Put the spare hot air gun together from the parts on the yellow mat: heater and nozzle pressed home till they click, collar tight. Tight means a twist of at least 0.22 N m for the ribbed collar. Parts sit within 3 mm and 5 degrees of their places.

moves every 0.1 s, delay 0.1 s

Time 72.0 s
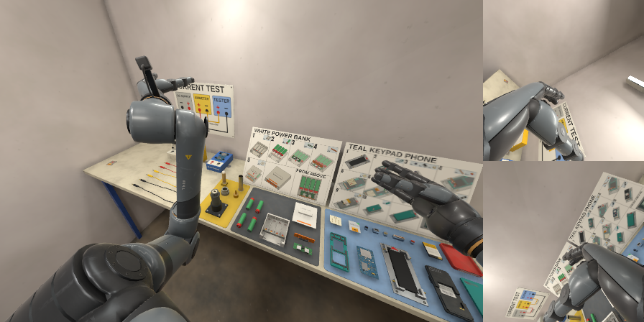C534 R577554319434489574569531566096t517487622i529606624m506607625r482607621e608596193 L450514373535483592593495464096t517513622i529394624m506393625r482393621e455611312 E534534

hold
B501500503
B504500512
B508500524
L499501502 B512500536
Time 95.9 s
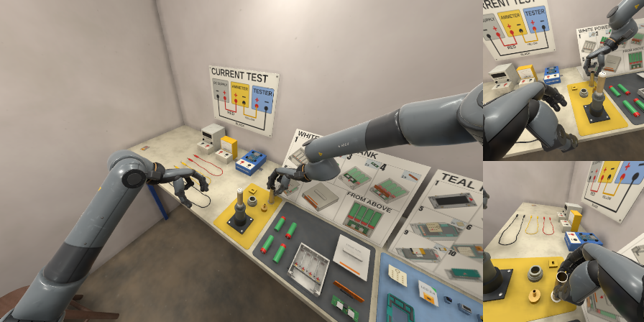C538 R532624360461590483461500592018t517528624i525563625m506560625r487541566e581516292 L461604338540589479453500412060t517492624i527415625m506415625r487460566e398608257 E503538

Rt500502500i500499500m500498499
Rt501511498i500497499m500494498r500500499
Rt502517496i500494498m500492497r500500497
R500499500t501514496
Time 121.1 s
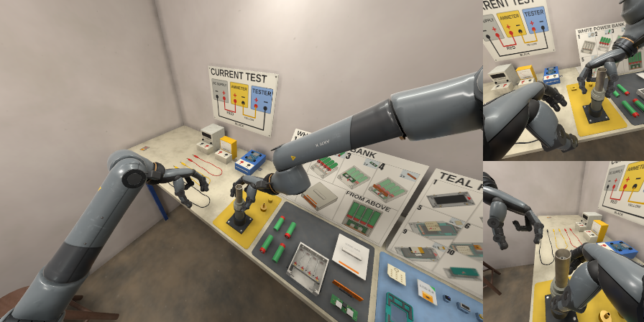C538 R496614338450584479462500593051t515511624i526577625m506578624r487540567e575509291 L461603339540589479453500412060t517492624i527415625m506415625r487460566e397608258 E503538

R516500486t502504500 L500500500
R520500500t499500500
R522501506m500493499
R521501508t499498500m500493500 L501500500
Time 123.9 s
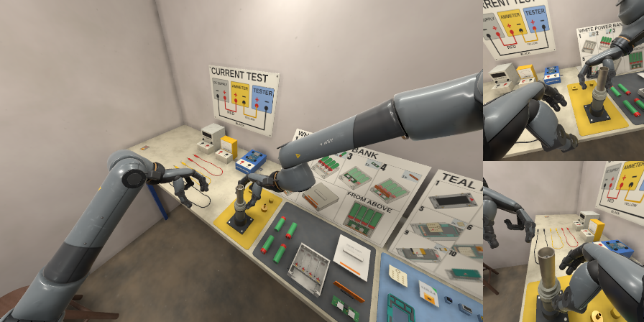C538 R500615341450584479462501593052t513510623i526578624m506578624r487540567e576509290 L461604338540589479453500412060t517492624i527415625m506415625r487460566e397608257 E503538

R486501487t505508501
R499501478t505511500
R512500479t504509500
R519500493t500502500
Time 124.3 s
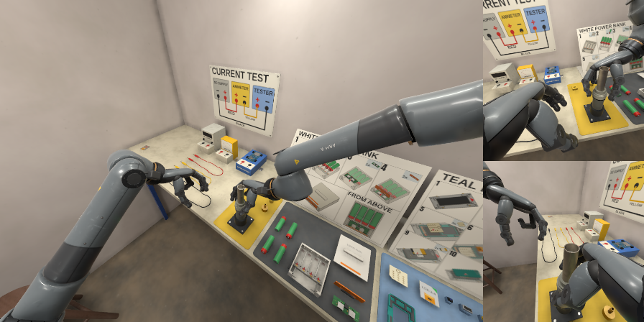C538 R498615333450584480463500593046t518518624i526578624m506583625r487540567e583511288 L461604338540589479453500412060t517492624i527415625m506415625r487460566e398608257 E503538

R522501504t499498500 L502499499
R524501506m500493499 L501500500
R515501513t499498500i499493500m500496499
R497500527i499492500m500499500
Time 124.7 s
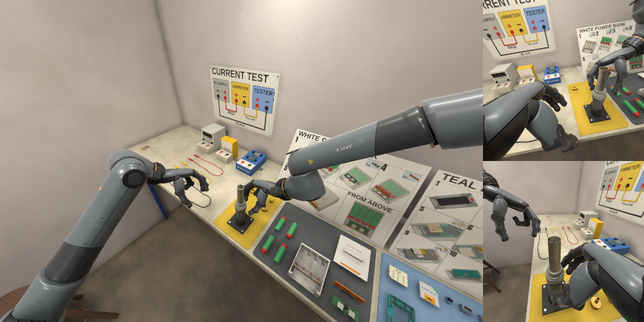C538 R506615336449584480463500593047t517516624i527582625m506578624r487540567e585510287 L462604339540589479453500412060t517492624i527415625m506415625r487460566e398608257 E503538

R484500524i500497500m500501500
R480500503i500501500
R481499489 L498500499
R479500487i500501500
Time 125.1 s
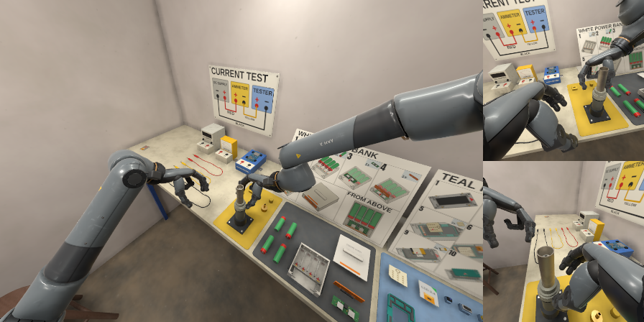C538 R500615341450584479463501593051t513511623i526577625m506578624r487540567e577509290 L461604338540589479453500412060t517492624i527415625m506415625r487460566e398608257 E503538

R485501486t505507500
R499501478t505510500
R512500480t504508500
R519499494t500501500
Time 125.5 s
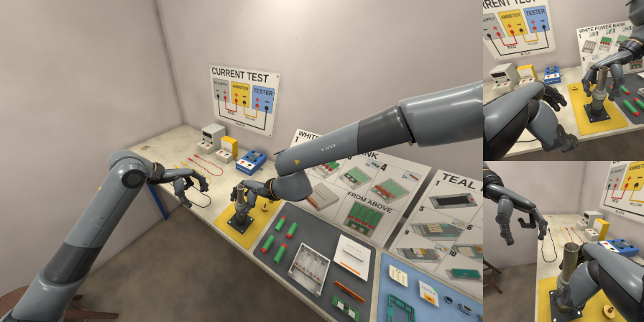C538 R498615333450584480463500593047t518517623i526578625m506583625r487540567e583511288 L461604338540589479453500412060t517492624i527415625m506415625r487460566e398608257 E503538

R521500504m500495499
R523501506t498498500m500493499 L501499500
R515501513i499492500m500496500
R498500527i499491499m500499500e484501510
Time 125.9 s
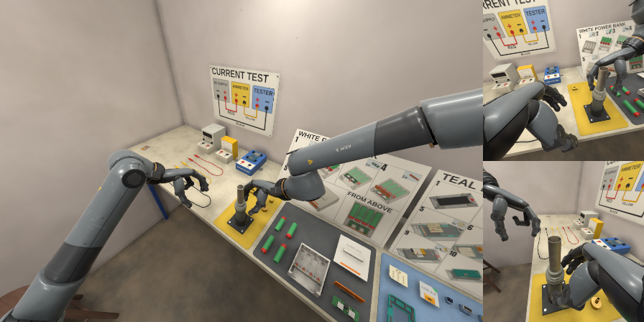C538 R506615336449584480463500593047t517516623i527582625m506578624r487540567e585510287 L461604339540589479453500412060t517492624i527415625m506415625r487460566e398608257 E503538

R484500524t500499500i500497500m500501500e479502513
R480500503i500501500e488501507
R480500489e495501503
R479500488e494504504 L500499498
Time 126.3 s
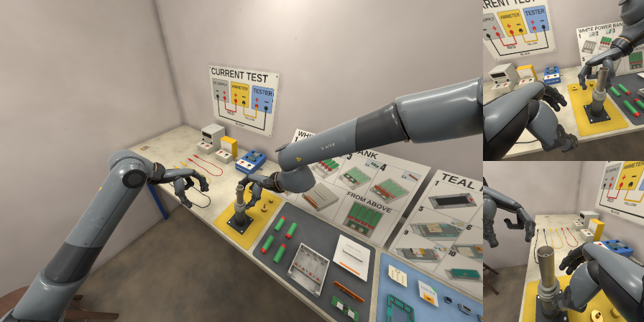C538 R500615341450584479462501593050t513511623i526577625m506578624r487540567e578510290 L461604338540589479453500412060t517492624i527415625m506415625r487460566e398608257 E503538

R486500486t506507501
R497500476t507510501
R509501479t505509500
R518500494t500502500
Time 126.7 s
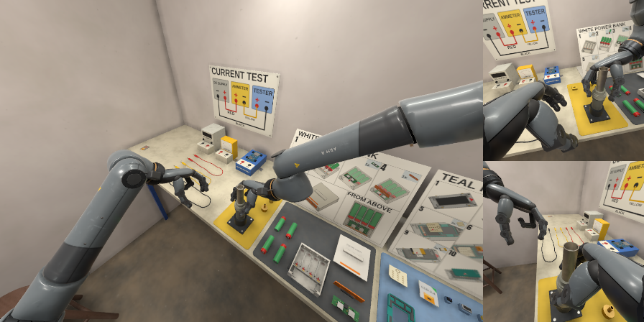C538 R498615333450584480463500593046t518516624i526578625m506580625r487540567e580511289 L462604338540589479453500412060t517492624i527415625m506415625r487460566e398608257 E503538

R522500504t499498500m500495500
R526501508m500492499 L501500500
R518502509500498498500t499498500i499493500m500493499 L502500501
R498501512502491496500i499492500m500499500
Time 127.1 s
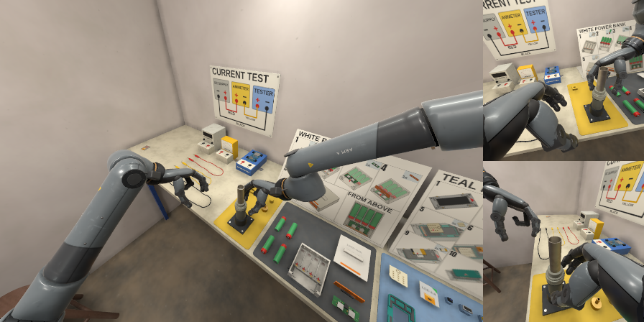C538 R506615336450584479461500592046t517516624i527580625m506577624r487540567e584510287 L461604339540589479453500412060t517492624i527415625m506415625r487460566e398608258 E503538

R482500509503487494500i500495500m500501500 L500500500
R477501498503486493500i500499500
R482500493503489495500i500502500m500501500 L497500499
R493499495502494498500
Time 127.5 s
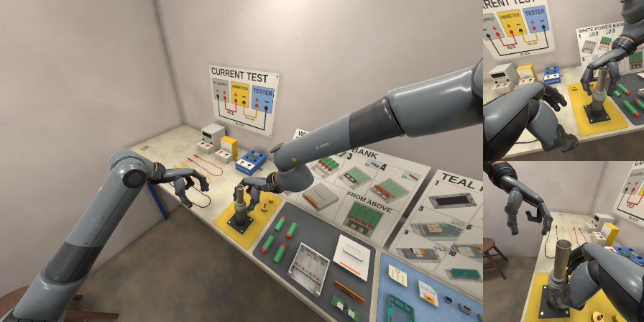C538 R499616337461589474445500584045t517515624i526576625m506578625r487540567e574507290 L462604338540589479453500412060t517492624i527415625m506415625r487460566e398608257 E503538

hold
hold
hold
hold
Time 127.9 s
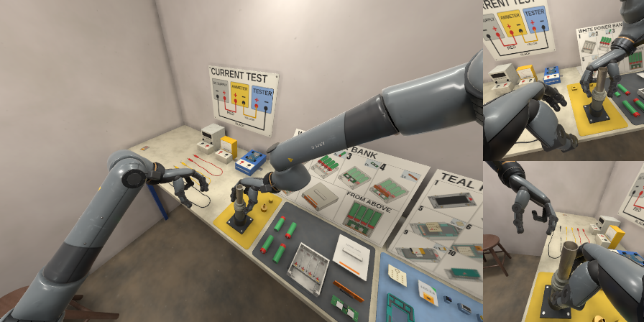C538 R498616336463589474443500582046t517515624i526578625m506578625r487540567e571506290 L461604338540589479453500412060t517492624i527415625m506415625r487460566e397608257 E503538

hold
hold
hold
hold
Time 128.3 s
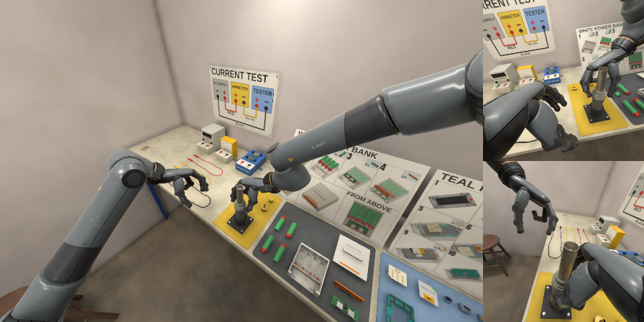C538 R498616336463589474443500582046t517515624i526578625m506578625r487540567e571506290 L461604338540589479453500412060t517492624i527415625m506415625r487460566e397608257 E503538

hold
R500500500t500505500i500495500m500495500
hold
Rt500505500i499494500m500495500
Rt500500499i499494500m500495500
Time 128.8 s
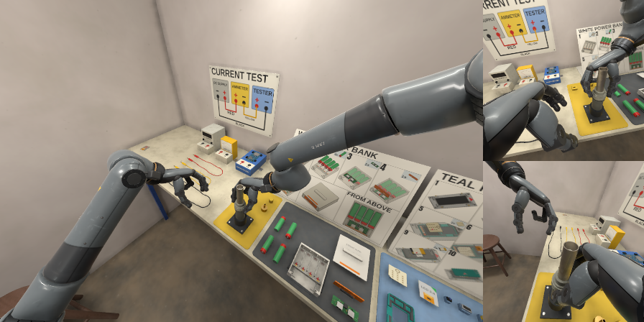C538 R498616336463589474443500582039t517519624i526574625m506574625r487540567e571506290 L461604338540589479453500412060t517492624i527415625m506415625r487460566e398608257 E503538

Rt500505499i500497499m500498499
R500500500t501517497i499493498m500493498r500500498
Rt502528493i499488497m500489496r500500497
Rt503531491i499486497m500487496r500500497
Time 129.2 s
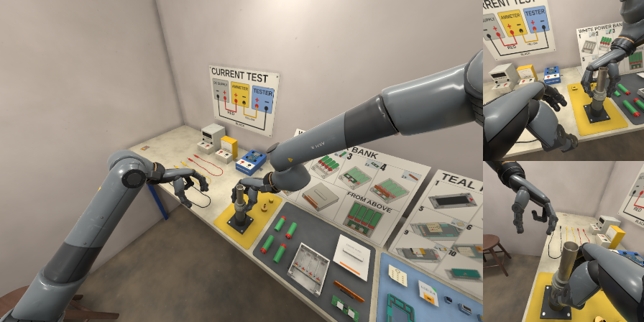C538 R498616336463589474443500582035t517520624i526572624m506572624r487540566e571506290 L461604338540589479453500412060t517492624i527415625m506415625r487460566e398608257 E503538

R500500500500504500500i499484496m500486495r500500497
R501500500500512500500t503530491r500500497
R501499499500518500500r500500497
R501500500500520500500m500485495r500500497
